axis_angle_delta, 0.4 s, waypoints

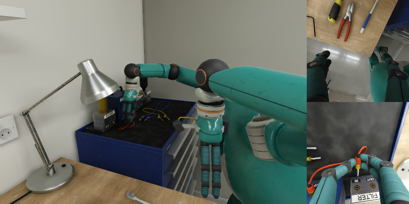R 544 -137 59, 7 10 -99, 23 97 12, 8, tips 0 -12 145, 12 13 146, -12 12 146. L 236 301 114, 0 0 -100, 0 -100 0, 126, tips 0 75 145, 12 -74 147, -12 -74 147. Base. Camera 309 720 418, 13 -95 -30, -99 -13 -2

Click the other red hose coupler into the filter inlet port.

right position: 2.7 -1.0 0.0; gripper: 0.0; thumb: 0.0 1.7 -0.8; index: 0.0 -1.3 -0.5; middle: 0.0 -1.3 -0.5
base: 0.0 0.0 0.0
